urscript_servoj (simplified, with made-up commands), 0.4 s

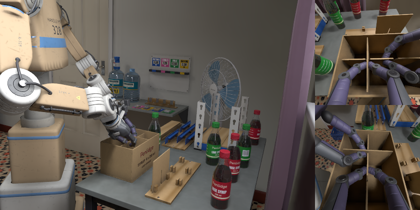R joints 3 36 -33 101 -35 -27 121, 360 -161 104, 43 53 -73, 78 -63 1, 0, tips 0 -7 145, 0 6 146. L joints 35 -3 -88 72 1 -51 147, 379 -111 109, 54 -40 -74, -61 -79 -1, 0, tips 0 7 145, 0 -6 146. Torso joints 662. Base. Camera 263 -1095 471, 20 95 -22, 98 -20 5
right: servoj([0.0605, 0.6204, -0.5805, 1.7558, -0.6088, -0.4674, 2.1092])
right: rq_move(255)
right: set_thumb([0.000, -0.007, 0.145])
right: set_index([0.000, 0.006, 0.146])
left: servoj([0.6050, -0.0526, -1.5307, 1.2533, 0.0179, -0.8904, 2.5589])
left: rq_move(255)
left: set_thumb([0.000, 0.007, 0.145])
left: set_index([0.000, -0.006, 0.146])
set_torso([0.662])
set_base([0.000, 0.000, 0.0000])

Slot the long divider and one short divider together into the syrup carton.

right: servoj([0.0654, 0.6200, -0.5804, 1.7564, -0.6166, -0.4717, 2.1158])
right: set_thumb([0.000, -0.001, 0.142])
right: set_index([0.000, -0.004, 0.142])
left: servoj([0.6008, -0.0561, -1.5331, 1.2399, 0.0230, -0.8808, 2.5553])
left: set_thumb([0.000, 0.001, 0.141])
left: set_index([0.000, 0.003, 0.142])
set_base([0.000, 0.000, 0.0004])
